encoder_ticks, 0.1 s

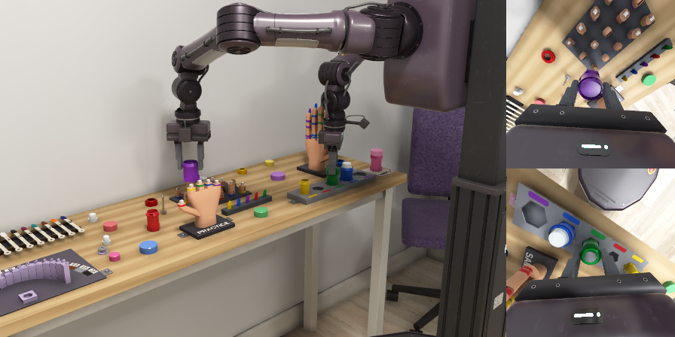R joints 90 6 -118 100 -62 -5 -33, 367 13 828, 0 0 -100, -58 82 0, 40. L joints 98 56 -118 75 -69 10 61, 526 422 892, 0 0 -100, -75 -66 0, 46. Torso joints 756. Base. Camera -686 1259 1364, 71 -63 -31, -66 -75 -1
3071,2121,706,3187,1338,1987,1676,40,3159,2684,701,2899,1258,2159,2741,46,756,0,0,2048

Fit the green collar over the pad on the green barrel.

3024,2140,754,3177,1290,1954,1958,35,3159,2685,701,2899,1258,2159,2741,42,756,0,0,2048
